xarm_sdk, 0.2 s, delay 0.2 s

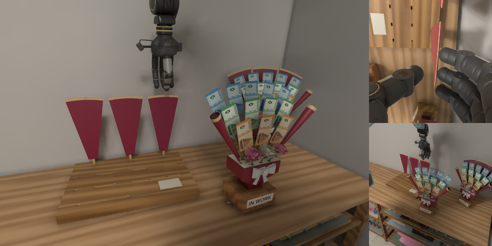R 921 -92 373, 8 -4 -100, 98 -20 8, 18, tips 0 -22 175, 30 20 178, 0 20 178, -30 19 178. Base. Camera 188 232 490, 82 -47 -33, -49 -87 3
arm.set_servo_cartesian([921.0, -91.8, 373.3, 175.2, 1.5, 78.1])
arm.set_gripper_position(103)
arm.move_thumb(0.0, -22.1, 175.3)
arm.move_index(30.3, 19.8, 178.2)
arm.move_middle(0.0, 19.7, 178.3)
arm.move_ring(-30.3, 19.3, 177.9)
base.move(0.0, 0.0, 0.0)

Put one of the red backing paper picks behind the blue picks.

arm.set_servo_cartesian([934.4, -91.0, 361.1, 174.0, -0.2, 77.7])
arm.set_gripper_position(105)
arm.move_thumb(0.0, -22.2, 175.3)
arm.move_index(30.3, 19.9, 178.2)
arm.move_middle(0.0, 19.8, 178.3)
arm.move_ring(-30.3, 19.4, 177.8)
